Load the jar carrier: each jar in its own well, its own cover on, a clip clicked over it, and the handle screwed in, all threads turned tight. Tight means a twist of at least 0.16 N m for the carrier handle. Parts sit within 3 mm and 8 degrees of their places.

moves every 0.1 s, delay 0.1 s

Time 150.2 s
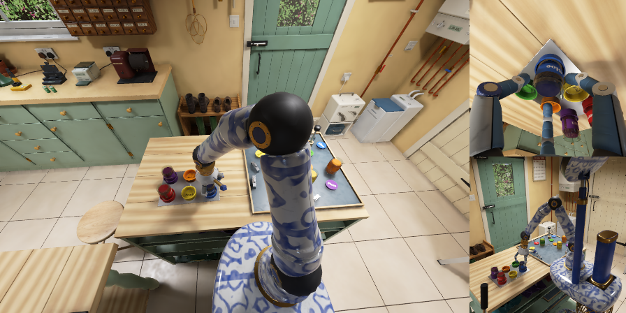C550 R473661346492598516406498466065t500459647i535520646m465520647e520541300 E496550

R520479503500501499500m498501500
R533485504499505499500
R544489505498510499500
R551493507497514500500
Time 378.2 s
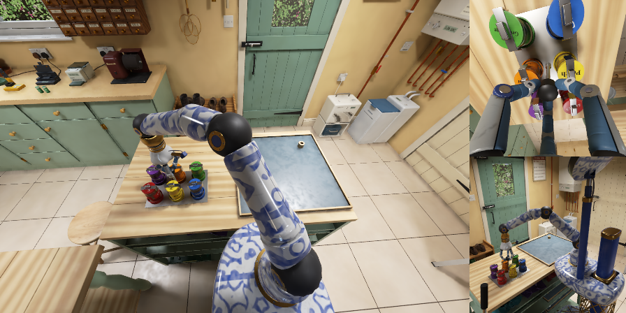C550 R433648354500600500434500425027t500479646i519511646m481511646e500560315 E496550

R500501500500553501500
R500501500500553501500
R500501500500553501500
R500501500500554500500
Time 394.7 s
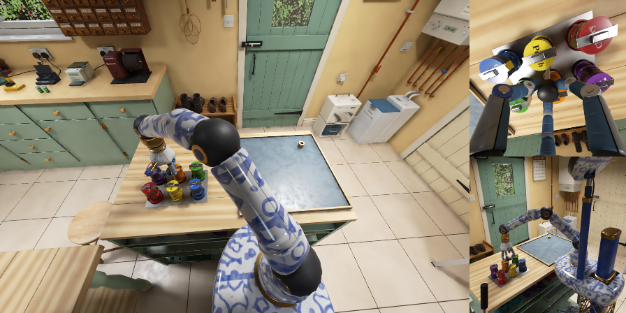C550 R433649354500600501433500575027t500479646i519511646m481511645e494558308 E496550

R500498500500554501500i476484485m522487487
R500498500500553501500
R500499500501553501500
R500499500501553500500
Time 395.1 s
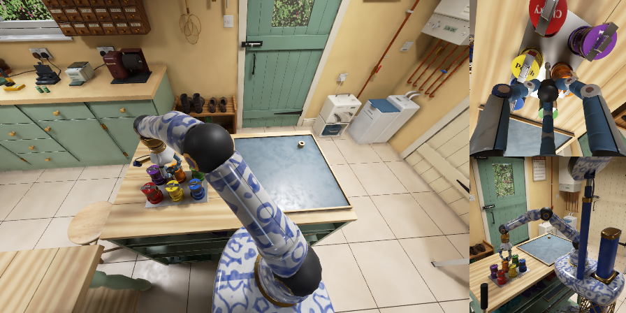C550 R433649354500600500506500600027t500479645i519511646m481511645e491558304 E496550

R500498500501553500500
R500499500501553501500
R501499500501553501500
R501498500500553501500
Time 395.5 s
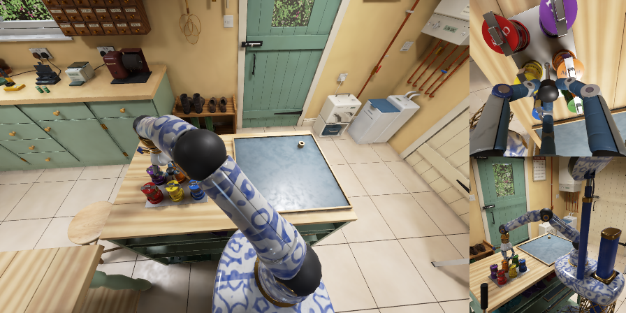C550 R433649354500600501574499567027t500479645i519511646m482511645e487558300 E496550

R500499500500553501500
R501499500501554500500
R501498500501554500500
R501498500500553501500
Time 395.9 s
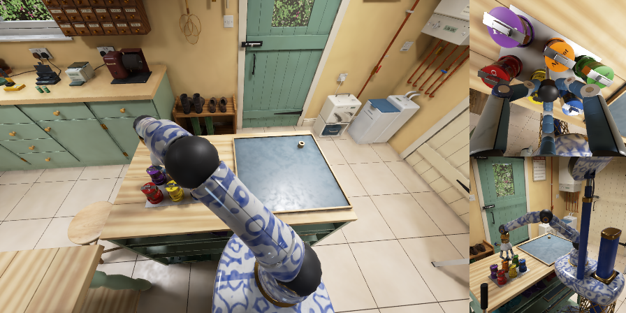C550 R433649354501600500600499495027t500479645i520511646m482511645e484559297 E496550

R501498500500549501500
R501498500500531500500
hold
R501498500500502500500
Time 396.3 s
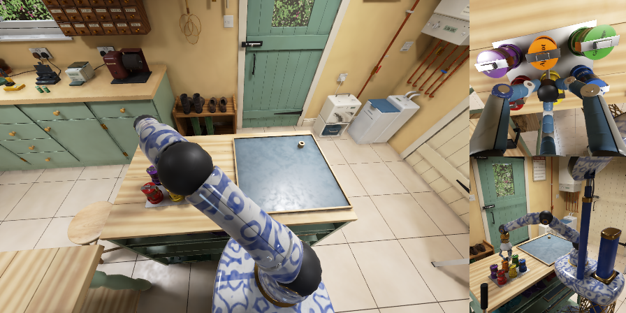C550 R433649354500600500581500442028t500478646i520511646m482511645e482561294 E496550

hold
Rt500515493i481488489m516490491
Rt500505498i493496497m506496498
Rt500499500i501500500m499500500
Rt500499500i501501500m499501500
Rt500499500i501501500m499501500
Rt500499500i502501500m499501500
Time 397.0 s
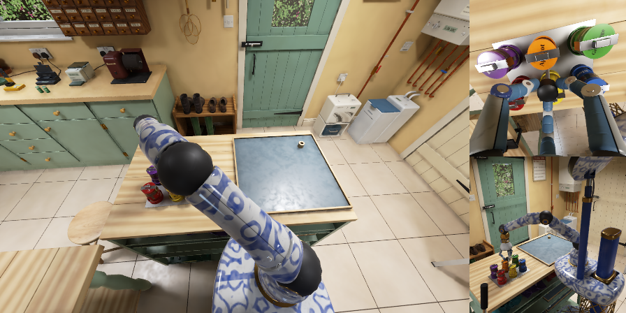C550 R433649354500600500581500441032t500476646i521512646m479512646e481561294 E496550

Rt500495500i505503500m496503500
Rt500493500m495503500
Rt500495500
Ri502502500m497501500
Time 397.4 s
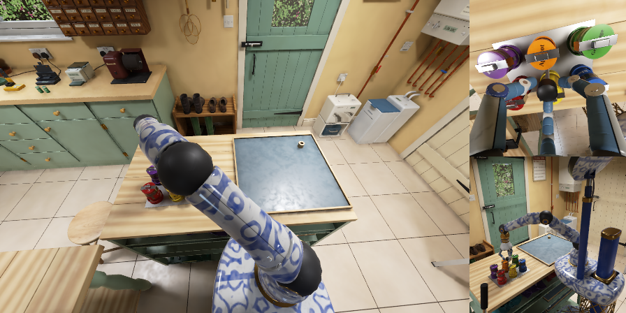C550 R433649354500600500581500441042t500470646i525514646m476515646e481560294 E496550

hold
hold
R500500500500479500500
R500500500500457499500
R500500500500447499500
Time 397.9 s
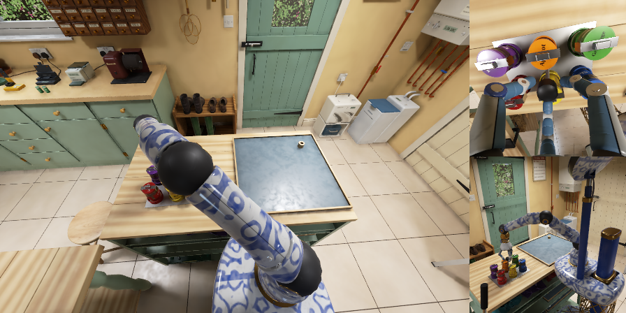C550 R433649354500600500587500451046t500469646i527516646m474515646e482560295 E496550

R500500500500447500500
R501500500500447500500
R501499500500447500500
R500499500500447500500
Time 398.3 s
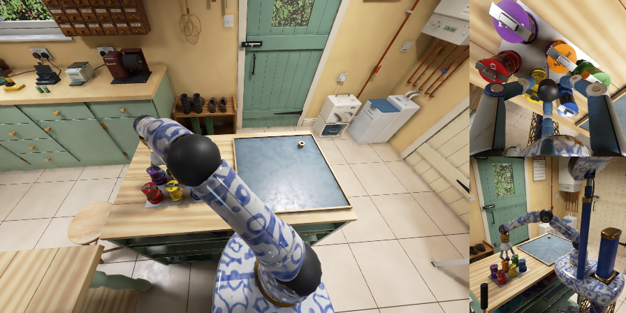C550 R433649354500600500596500526046t500469646i527516646m473515646e485559298 E496550

R500500500500447500500
R500500500499447499500
R500499500499447499500
R500500500500447500500
